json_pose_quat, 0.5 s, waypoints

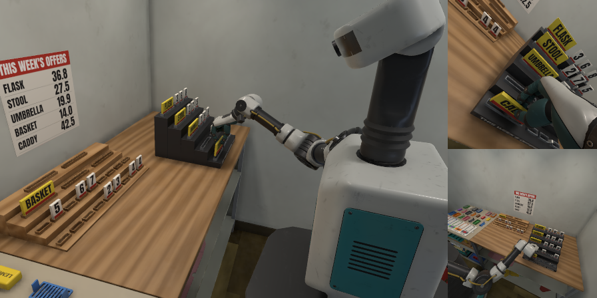R 535 -587 100, 9 -9 -99, 98 17 7, 4, tips 15 35 125, 24 54 125, 7 54 126, -10 43 56, -22 42 51. Base. Camera 109 453 619, 32 -84 -44, -91 -40 9
{"arm": {"position": [0.535, -0.587, 0.100], "rotation": [0.063, 0.643, 0.763, -0.005], "gripper": 0.004, "thumb": [0.015, 0.035, 0.125], "index": [0.024, 0.054, 0.125], "middle": [0.007, 0.054, 0.126], "ring": [-0.010, 0.043, 0.056], "little": [-0.022, 0.042, 0.051]}, "base": [0.000, 0.000, 0.000]}

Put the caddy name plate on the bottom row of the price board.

{"arm": {"position": [0.535, -0.583, 0.093], "rotation": [0.103, 0.626, 0.772, -0.043], "gripper": 0.000, "thumb": [0.016, 0.047, 0.121], "index": [0.022, 0.049, 0.123], "middle": [0.006, 0.048, 0.123], "ring": [-0.011, 0.042, 0.056], "little": [-0.021, 0.041, 0.051]}}
